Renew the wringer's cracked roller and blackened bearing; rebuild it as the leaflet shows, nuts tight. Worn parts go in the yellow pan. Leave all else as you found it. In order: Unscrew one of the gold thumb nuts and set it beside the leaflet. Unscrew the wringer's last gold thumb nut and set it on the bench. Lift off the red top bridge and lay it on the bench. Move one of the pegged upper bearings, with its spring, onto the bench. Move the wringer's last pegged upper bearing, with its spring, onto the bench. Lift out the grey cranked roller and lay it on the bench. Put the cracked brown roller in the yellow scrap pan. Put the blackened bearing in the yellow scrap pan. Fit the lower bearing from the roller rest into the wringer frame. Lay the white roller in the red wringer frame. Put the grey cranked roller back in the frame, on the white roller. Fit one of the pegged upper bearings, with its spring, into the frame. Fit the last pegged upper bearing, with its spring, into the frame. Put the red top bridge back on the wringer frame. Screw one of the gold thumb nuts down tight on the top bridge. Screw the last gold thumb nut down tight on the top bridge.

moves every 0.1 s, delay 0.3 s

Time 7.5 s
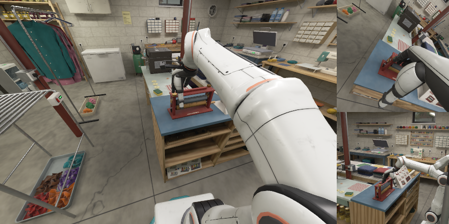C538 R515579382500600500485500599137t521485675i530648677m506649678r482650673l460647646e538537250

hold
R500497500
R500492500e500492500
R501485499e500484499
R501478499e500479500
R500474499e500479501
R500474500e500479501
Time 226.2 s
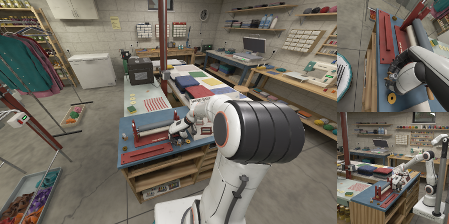C538 R521662370517598495405518526029t521540677i534590678m509589679r486557594l469555585e537538284

Rt501511497r500500496
Ri499495499m500494498r500500496l501501496
Rr500500496l501501497
Rt500509498r500501496l501501497
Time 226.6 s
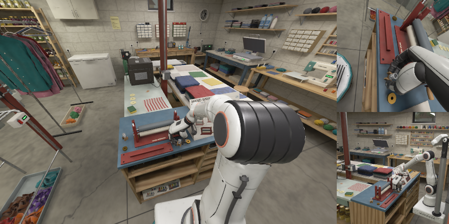C538 R521662370517598495405518526027t522541676i533590678m509589678r486557591l470556582e537538284

Rm499494498r500501496l500501497
hold
Rr500501496l500501497
R500498500
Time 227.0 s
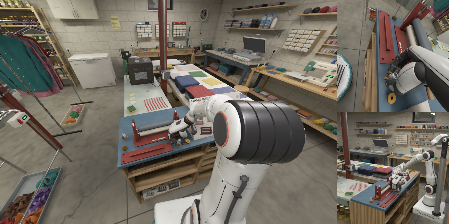C538 R521662370517598495405518526027t522541676i533589678m509589678r486558586l470557577e537538284

R500486500r499501497l500501497
R500470500
R501453500t500510498r499502498
R501441500
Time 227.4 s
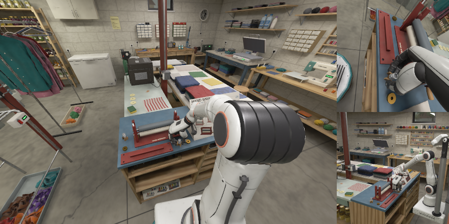C538 R521662370517598494405518526027t522541676i533589678m509588678r486558582l470559574e537538283

R500436503500507500500
R500438507499515500500
R500448510499523500500
R499461513499529500500
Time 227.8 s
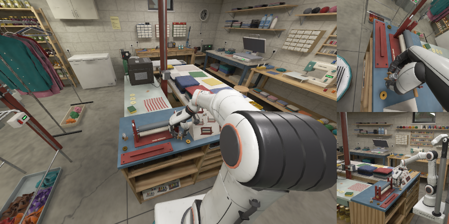C538 R521640370517598495405518527027t521541676i533589678m509588678r485560580l469559572e536536274

R499472513499531500500
R500479514500531500500
R500484514501532499500
R500486513501532499500
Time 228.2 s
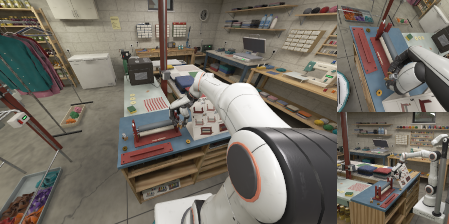C538 R520619375514598488422518560027t521541676i533589678m509588678r485560580l469559572e536536266

R500487513501531500500
R500489514501531499500
R500491514501531499500
R500493514501531499500
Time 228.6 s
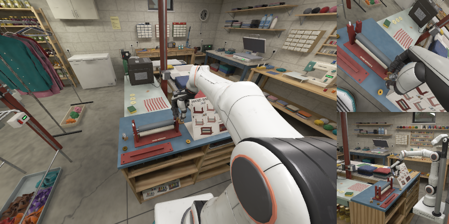C538 R520613381507598483460519590027t521541676i533589678m509588678r485560580l469559572e536536262

R500495514501531499500
R500496514501531499500
R500498514500531499500
R499500515500531499500
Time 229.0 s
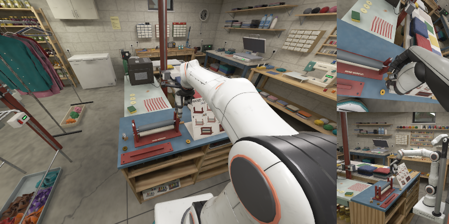C538 R519609387498598482506518598027t521541676i533589678m509588678r485560580l469559572e536536263

R499502516500531499500
R500504516500531499500
R500505515500531499500
R499505515499531499500
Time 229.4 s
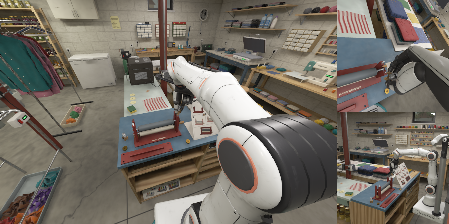C538 R519608394490598485552518584027t521541676i533589678m509588678r485560580l469559572e535536270

R499505515499530499500
R500506514499529499500
R500504509500519500500
R500502503500507500500
